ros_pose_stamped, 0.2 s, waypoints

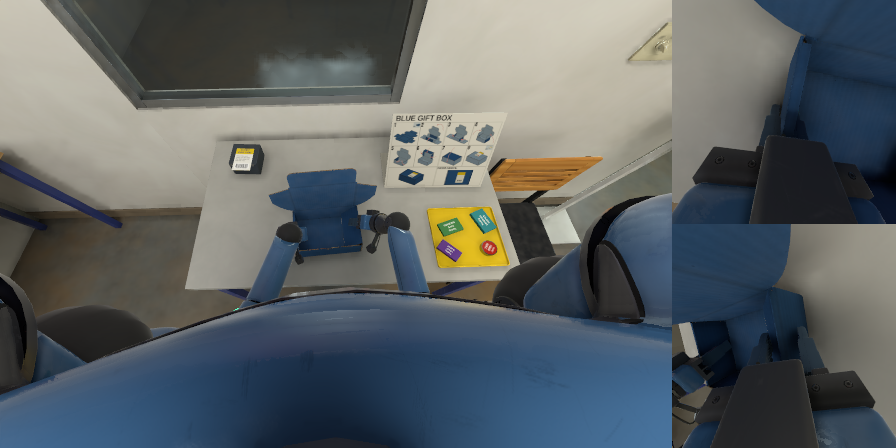R 462 -126 68, 43 42 -80, -1 -88 -47, 38. L 456 110 24, 38 2 -92, 0 -100 -2, 14. Base. Head -6 66. Camera 84 -7 918, 41 -4 -91, -11 -99 0
right_pose: {position: {x: 0.4618, y: -0.1257, z: 0.0684}, orientation: {x: -0.946, y: 0.058, z: -0.215, w: 0.237}}
right_gripper: {position: 0.0382}
left_pose: {position: {x: 0.4564, y: 0.1103, z: 0.0237}, orientation: {x: -0.981, y: 0.001, z: -0.196, w: 0.013}}
left_gripper: {position: 0.0139}
base: {forward: 0.0000, left: 0.0000, turn_left: 0.000}
head: {pan: -0.106, tilt: 1.150}

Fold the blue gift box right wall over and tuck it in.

right_pose: {position: {x: 0.4633, y: -0.1214, z: 0.0556}, orientation: {x: -0.961, y: 0.043, z: -0.210, w: 0.174}}
right_gripper: {position: 0.0323}
left_pose: {position: {x: 0.4557, y: 0.1123, z: 0.0103}, orientation: {x: -0.977, y: 0.002, z: -0.211, w: 0.028}}
left_gripper: {position: 0.0049}
base: {forward: 0.0000, left: 0.0001, turn_left: 0.000}
head: {pan: -0.104, tilt: 1.150}
